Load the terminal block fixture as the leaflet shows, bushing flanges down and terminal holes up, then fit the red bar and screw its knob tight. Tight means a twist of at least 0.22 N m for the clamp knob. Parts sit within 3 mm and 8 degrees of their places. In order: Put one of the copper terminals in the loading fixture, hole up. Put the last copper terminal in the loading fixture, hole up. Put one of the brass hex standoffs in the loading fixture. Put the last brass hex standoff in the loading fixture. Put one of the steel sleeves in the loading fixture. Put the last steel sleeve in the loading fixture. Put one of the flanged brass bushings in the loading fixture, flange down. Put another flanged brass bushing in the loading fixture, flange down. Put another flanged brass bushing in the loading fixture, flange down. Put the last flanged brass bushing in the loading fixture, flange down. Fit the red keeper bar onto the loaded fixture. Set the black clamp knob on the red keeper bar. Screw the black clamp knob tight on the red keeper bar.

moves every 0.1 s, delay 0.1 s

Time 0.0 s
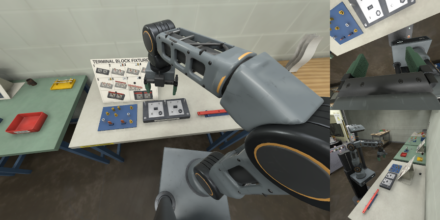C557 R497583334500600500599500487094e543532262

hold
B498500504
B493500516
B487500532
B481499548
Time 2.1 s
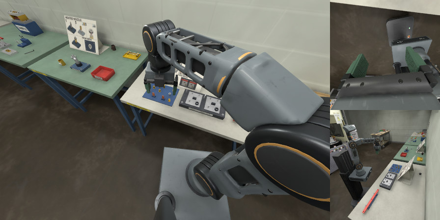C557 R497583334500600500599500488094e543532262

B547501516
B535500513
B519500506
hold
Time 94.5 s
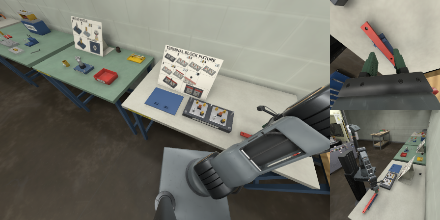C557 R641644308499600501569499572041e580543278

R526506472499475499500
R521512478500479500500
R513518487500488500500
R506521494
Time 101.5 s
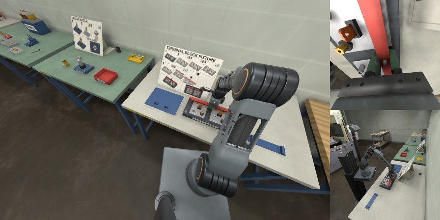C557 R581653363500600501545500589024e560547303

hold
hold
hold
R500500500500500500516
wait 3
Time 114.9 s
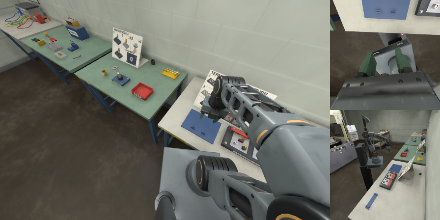C557 R551612317499600501593501463050e541536237

B500500433
B500500439
B500500446
B500500452
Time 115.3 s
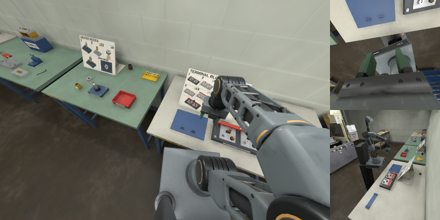C557 R551612317499600501593501463050e542536237

B500500459
B500500467
B500500474
B500500482
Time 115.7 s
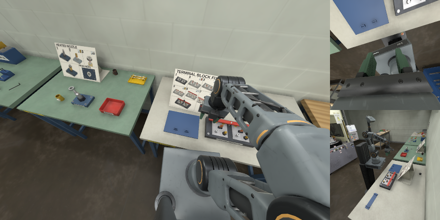C557 R551612317499600501593501463050e542536237

B500500490
R499499500500499500500
hold
R500500500
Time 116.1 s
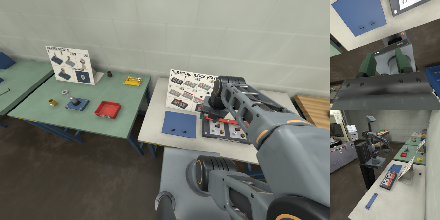C557 R551612317499600501593501464050e542536236

hold
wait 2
B503500500
B512500500
B526500499
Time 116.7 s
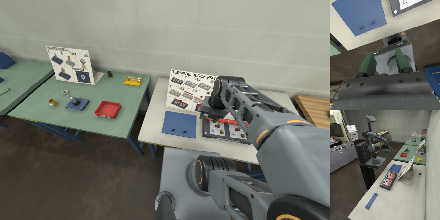C556 R551612317499600501593501464050e542536238

B540500499
B550500499
B557500500
B560500500
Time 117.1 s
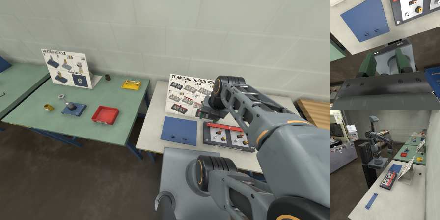C556 R551612317499600501593501464050e542536240

B559500500
B555500499
B547500499
B537500500
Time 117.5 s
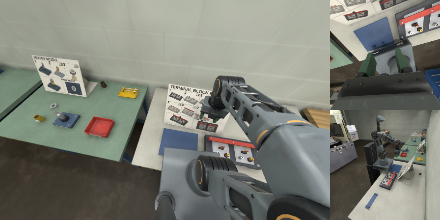C557 R551612317499600501593501464050e542536239

B523500500
hold
hold
hold
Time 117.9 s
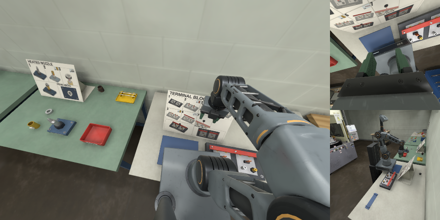C557 R551612317499600501593501464050e542536236

hold
R500500514500499500500
R500500528500498500500
R499500546500498500500
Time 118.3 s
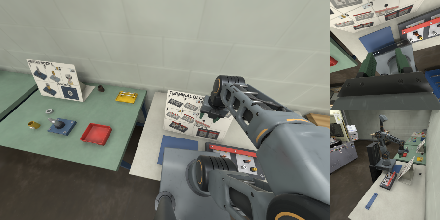C556 R551612321499600501593501464050e543534243

R499500557500497500500
R499500562500496500500
R499500564501496500500
R499500564501496500500
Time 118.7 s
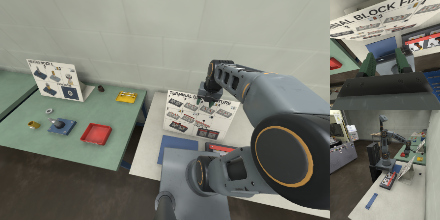C557 R551612345500600500595500469050e545533269

R499500564501497500500
R500500565501497500500
R500500564501496500500
R499504564501496500500
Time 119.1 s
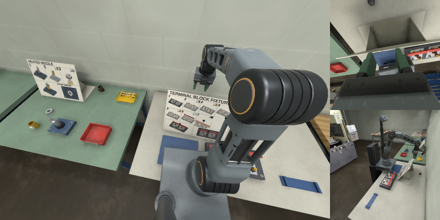C557 R551612373500600500596501474050e547540294

R499509560501496500500
R499521546501497500500
R500532531
R500539516
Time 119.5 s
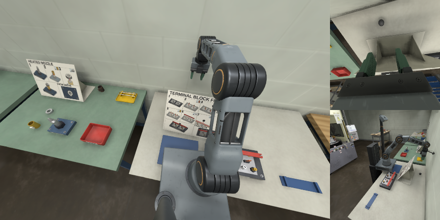C557 R551619395499600500598501478050e547553313

R500542506
R500543501
R500543500
R500544500500499500500
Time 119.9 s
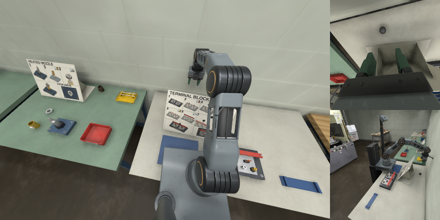C557 R551637398500600501598501479050e547558318

R500544500
R500543499
R500544499
R500544500
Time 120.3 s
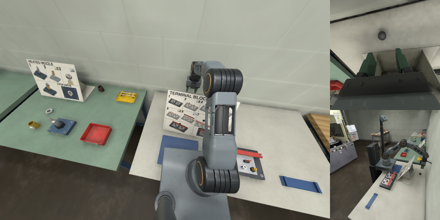C557 R551656397500600500598501479050e548565324

R500543500
R500537500
R500528499
R500515500
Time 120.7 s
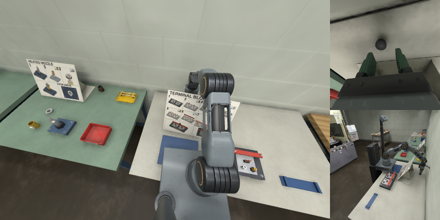C557 R551673397500600500598501479050e548573329

R500505500
R500500500
hold
hold
R496507502
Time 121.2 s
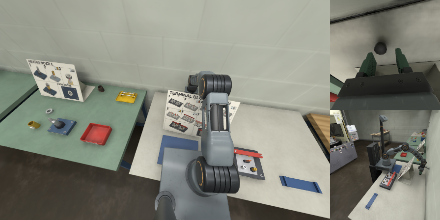C557 R551676397500600501598501479050e548574329

R492515503
R492519503
R496519502
R498518501
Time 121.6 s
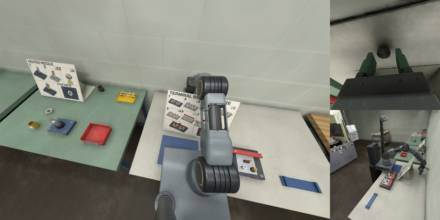C557 R548682398500600500598500479050e547579332

R499516501
R500510500
hold
hold
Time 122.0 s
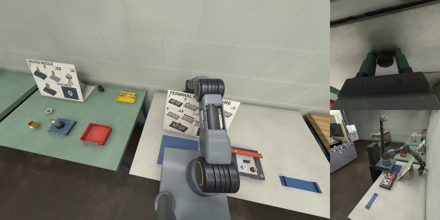C557 R548687398500600501598500479050e546582333

R500500500500500500460
R500500500500500500460
R500500500500500500460
hold
R500500500500500500460
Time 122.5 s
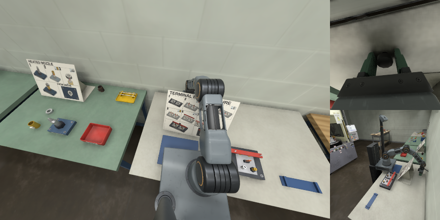C557 R548687398500600501598501479037e546582333

R500500500500500500463
hold
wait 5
R500485500
R500470500
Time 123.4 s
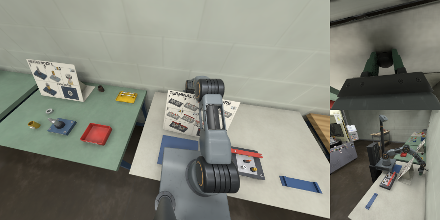C557 R548687398500600500598500479035e546581333

R500457499
R500453499
R500449500
R500450500
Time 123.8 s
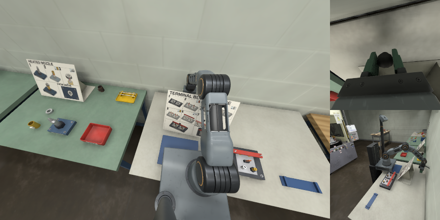C557 R548668398500600501598501479035e546569327

R500450500
R500449500
R500449500
R501449500
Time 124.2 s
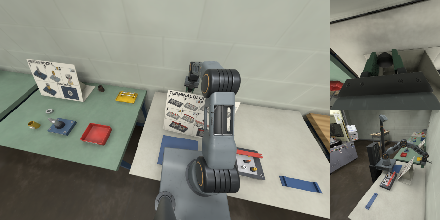C557 R548646398500600501598501479035e546560320

R501451500
R501450500
R501451497
R504453492
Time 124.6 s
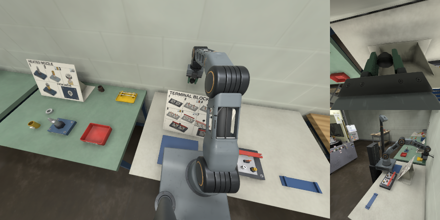C557 R548625398500600501598501479035e546554314

R513463476500498500500
R522473460500495500500
R528486448500493500500
R530496443499493500500
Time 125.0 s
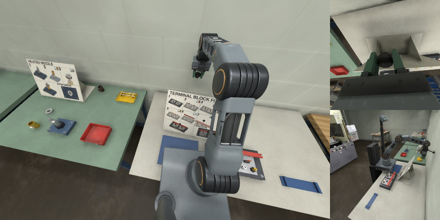C557 R555610386499600502599501484035e548543300

R531501441499493500500
R532501440499492500500
R531500441499492499500
R531501441499493499500
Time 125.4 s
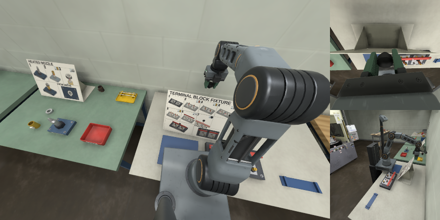C557 R568610361499600501600501495035e549535279

R532501440499493500500
R532501440499493500500
R532504441499492499500
R531509442499492499500
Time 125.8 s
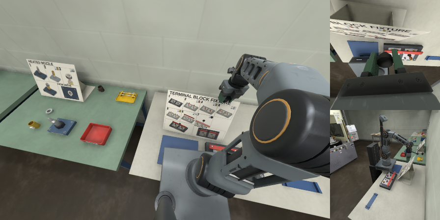C557 R581610335499600501600501506035e545532261

R531519445499490500500
R530530450499487500500
R527542457500485499500
R524550463500485499500
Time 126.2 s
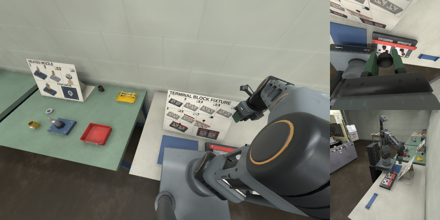C557 R593620313499600501597501522035e541532257

R522554466499485499500
R522555468499485499500
R521555469500485499500
R519552472500486499500
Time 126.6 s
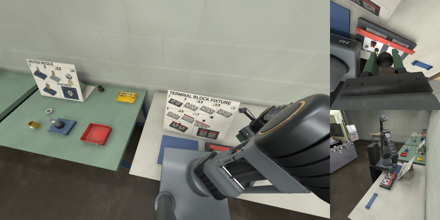C557 R602642298499600501590500543035e554533266

R514546479500490499500
R508540488500494499500
R503533495
R501527498
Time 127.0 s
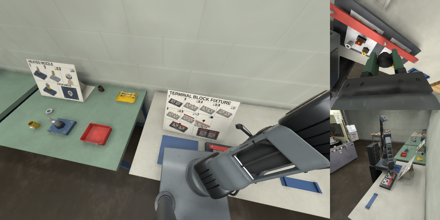C557 R607661291500600501584500554035e570538272

R500516499
hold
hold
R500500500
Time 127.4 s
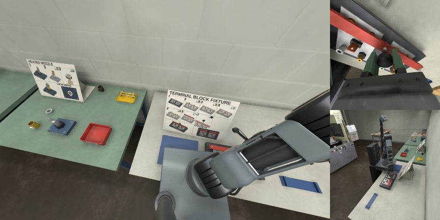C557 R607666290500600501584499554035e574539274

hold
hold
hold
R500500502499500500500
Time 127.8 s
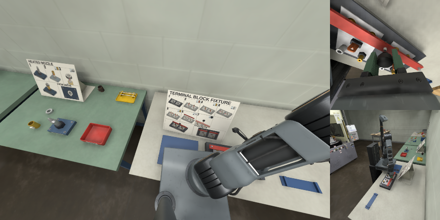C557 R607666290500600501584499554035e574539274

R499501504
R498502505499500500500
R499502505499500500500
R499502503499500500500
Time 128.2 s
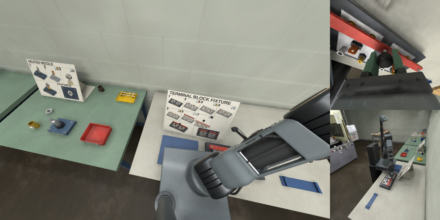C557 R607667292500600499584500554035e575540276

hold
R500502500
R500502500
hold
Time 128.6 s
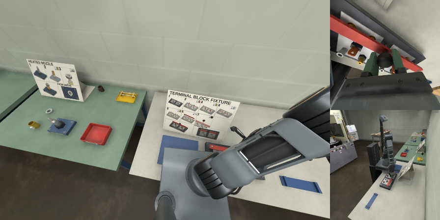C557 R606668292500600499584501554035e575540276

R501501500
hold
R500500500
R501500500
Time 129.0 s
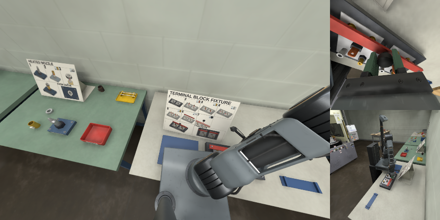C557 R606668292500600499584501554035e576541277

hold
hold
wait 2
R501500500500501500500
R501500500500517500500
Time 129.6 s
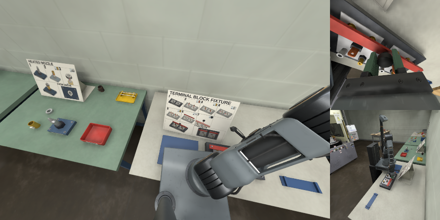C557 R606668292500600499584501554035e576541277

R501501500500537499500
R501501500500548499500
R501501500500551499500
R501501500500551499500
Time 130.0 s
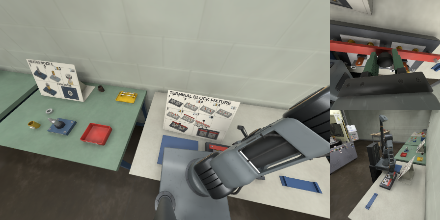C557 R606668292499600499600501494035e576541277

R501501500499551499500
R501501500499550498500
R501501500499551498500
R501501500499551498500
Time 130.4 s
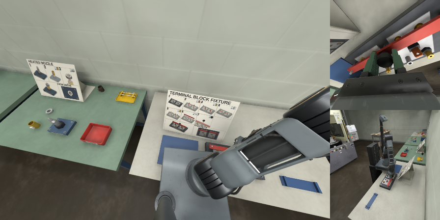C557 R606668293499600499569500428035e576541277

R501501500499551498500
R501501500499551498500
R501501500498551498500
R501501500498551499500
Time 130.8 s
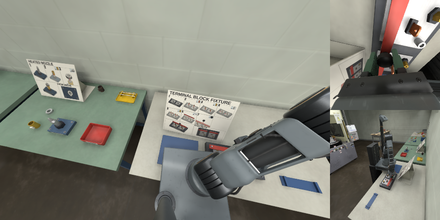C557 R606668292500600500502500400035e576541277

R501501500498551499500
R501502500498551499500
R501501501499551499500
R501501501499551499500
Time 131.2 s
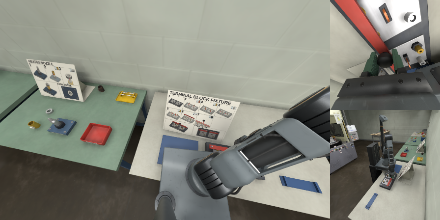C556 R606668292500600499433500426035e576541277

R501502501499551499500
R501501501499551499500
R501501501500551499500
R501501501500550499500
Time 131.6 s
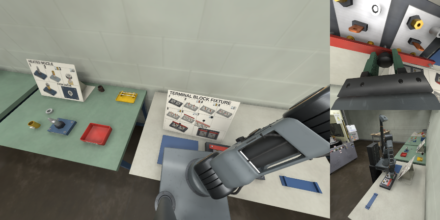C556 R606668292500600499400500492035e576541277

R501502501500551499500
R501501501500551499500
R501501501499551499500
R502501501499538498500
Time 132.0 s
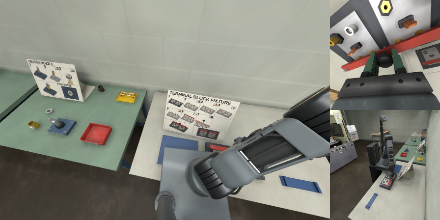C556 R606668292499600499421500562035e576541277

R502501501499518499500
hold
hold
R500500500500500500500
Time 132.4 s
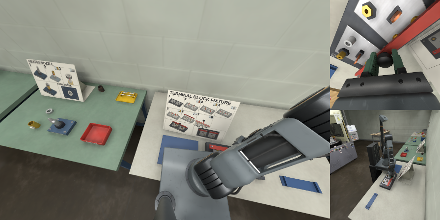C556 R606668292499600499432500573035e576541277

hold
hold
hold
R500500500500500500514
R500500500500500500508
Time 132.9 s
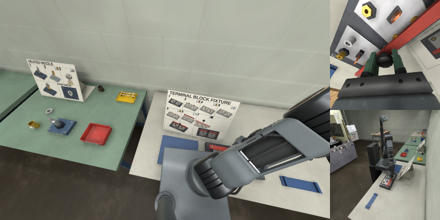C557 R606668292499600499432500573035e576541277

hold
hold
R501500500500497500500
R502500501500478499500
